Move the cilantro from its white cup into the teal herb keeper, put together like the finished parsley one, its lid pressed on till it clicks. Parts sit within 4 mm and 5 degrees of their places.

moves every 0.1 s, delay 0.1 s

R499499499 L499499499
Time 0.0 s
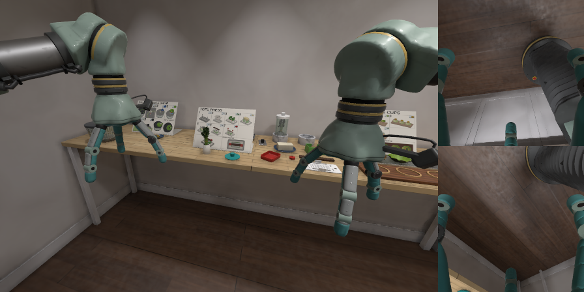C521 R554551322500600500400500493142t500418647i571541647m429541647e609502278 L445543348500600500600500507142t500582647i571459647m429459647e404506294 E495521

R499497499 L500497498
R499493499e499494502 L500493498e502495502
R500486499e499488502 L500486498e502488502
R500478498e499480502 L500479498e501481502
R500472498e498474502 L499472499e502475502
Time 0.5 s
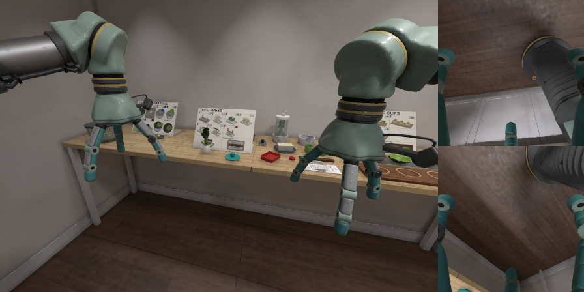C521 R554551322500600499400500493142t500418647i571541647m429541647e609502278 L445542348500600500600500507142t500582647i571459647m429459647e405505294 E495521

R499465498e497469501 L499466499e504470501
R499464499e497468501 L499464499e505468501
R499466499e497469501 L500466499e504469501
R500469499e498470502 L500468498e503471502
